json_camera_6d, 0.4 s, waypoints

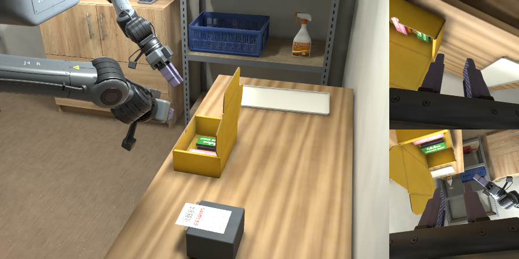R -82 -42 1102, 24 6 97, -95 -20 25, 33. L -61 -160 1475, 59 80 14, 21 -32 92, 33. Base. Camera 784, -2 -85 -52
{"right": {"position": [-0.082, -0.042, 1.102], "rotation": [-0.205, 0.979, -0.010, -0.949, -0.196, 0.246], "gripper": 0.033}, "left": {"position": [-0.061, -0.160, 1.475], "rotation": [-0.779, 0.514, 0.357, 0.215, -0.317, 0.924], "gripper": 0.033}, "base": [0.000, 0.000, 0.000]}

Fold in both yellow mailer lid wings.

{"right": {"position": [0.027, -0.001, 1.110], "rotation": [-0.191, 0.981, -0.024, -0.953, -0.180, 0.245], "gripper": 0.033}, "left": {"position": [-0.001, -0.194, 1.479], "rotation": [-0.480, 0.755, 0.447, 0.468, -0.210, 0.858], "gripper": 0.033}, "base": [0.000, 0.000, 0.000]}
